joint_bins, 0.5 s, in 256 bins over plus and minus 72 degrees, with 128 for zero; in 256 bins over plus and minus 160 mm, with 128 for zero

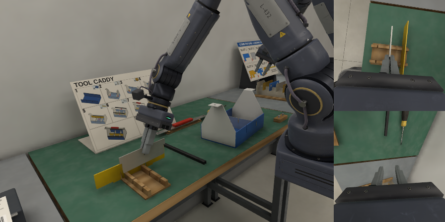R joints -57 47 -95 115 62 38 11, 480 -323 1069, 48 -14 -86, 86 23 45, 31. L joints -8 32 -38 109 -47 34 -73, 406 456 954, -1 46 -89, 100 3 1, 2. Torso joints 576. Base. Camera -103 781 1253, 74 -60 -30, -65 -76 -6

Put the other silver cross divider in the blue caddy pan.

128 128 128 128 128 128 128 72 99 110 131 132 150 166 165 0 128 128 128 128
